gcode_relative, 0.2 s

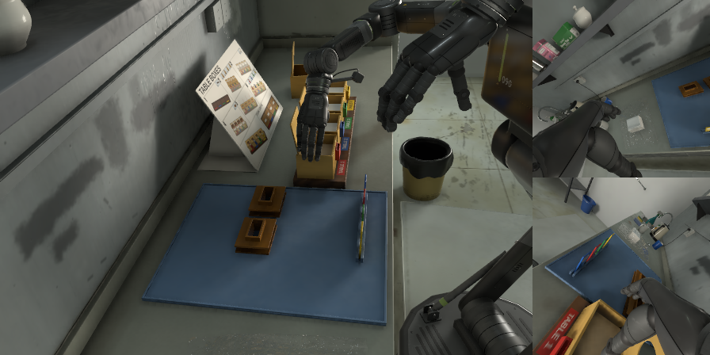R 455 -242 121, 9 -2 -100, 37 93 2, 96, tips 15 -12 123, 21 101 126, 4 106 125, -13 106 122, -27 101 104. L 433 290 473, 0 0 -100, -100 0 0, 96, tips 15 12 123, 21 -106 124, 4 -106 125, -13 -107 122, -28 -104 102. Base. Camera 732 864 793, -10 -83 -56, -98 18 -9

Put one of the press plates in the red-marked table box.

T1 G91 G1 X2.3 Y9.0 Z-17.6
T2 G91 G1 X0.7 Y0.8 Z-0.4
